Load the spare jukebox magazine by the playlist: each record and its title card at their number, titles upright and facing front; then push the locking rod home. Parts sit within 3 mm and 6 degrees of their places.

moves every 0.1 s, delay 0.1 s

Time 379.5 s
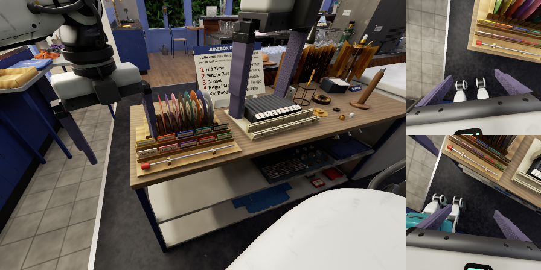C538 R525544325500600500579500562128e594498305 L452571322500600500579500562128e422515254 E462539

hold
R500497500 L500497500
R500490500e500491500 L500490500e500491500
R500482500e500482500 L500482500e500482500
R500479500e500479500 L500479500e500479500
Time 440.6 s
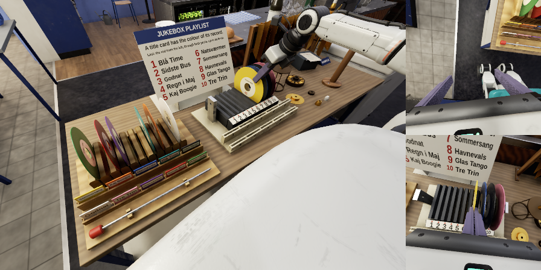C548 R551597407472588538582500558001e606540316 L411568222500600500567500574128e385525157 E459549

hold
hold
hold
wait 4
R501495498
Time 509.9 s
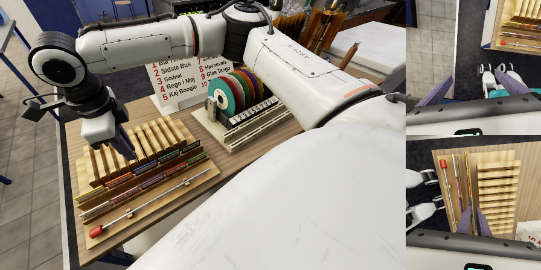C548 R445600314505600507465495593018e515531337 L411568222500600500567500574128e385525157 E459549

R470510477499486495500
R479515484499490496500
R488519491500494498500
R494519497
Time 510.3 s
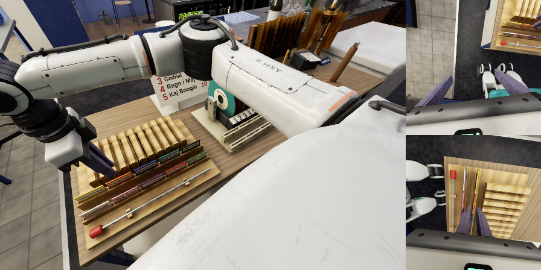C548 R434605305512599507448500585018e497535327 L411568222500600500567500574128e385525157 E459549

R498516499
R499509500
hold
hold
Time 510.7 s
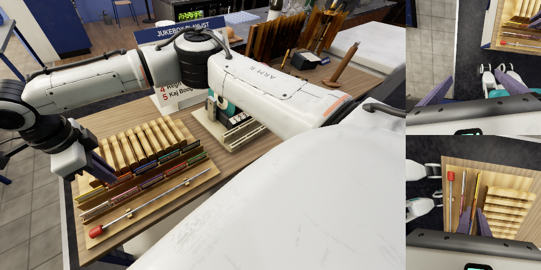C548 R433611304512599508447500585018e495538325 L411568222500600500567500574128e385525157 E459549

R501500500
hold
R500501500
R500508501
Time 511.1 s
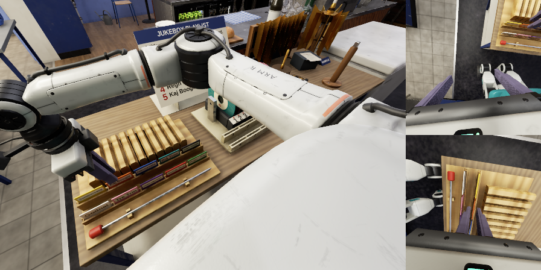C548 R433611304512599508447500585018e496538326 L411568222500600500567500574128e385525157 E459549

R500516501
R500518501499500500500
R499517500
R500510500
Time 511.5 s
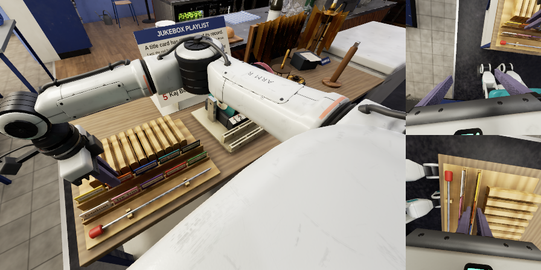C548 R433617304512599507447500585018e496542326 L411568222500600500567500574128e385525157 E459549

R500503500
hold
R500500500500500500482
hold
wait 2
